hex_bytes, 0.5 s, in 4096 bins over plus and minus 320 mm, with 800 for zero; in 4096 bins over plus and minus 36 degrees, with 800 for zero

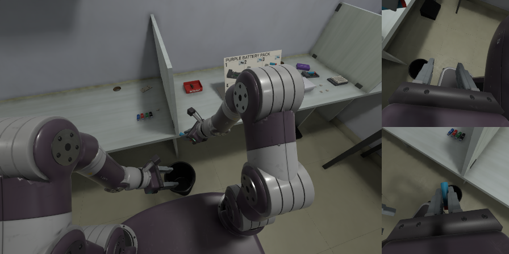R -23 587 406, -56 76 32, 50 -1 87, 17. L -78 619 222, 65 71 27, 40 -1 -92, 54. Base. Camera 773, 0 79 61, 100 0 0

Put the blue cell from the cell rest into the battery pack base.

7FE8027FF800800800FFF8028018028027F98026D1807416800
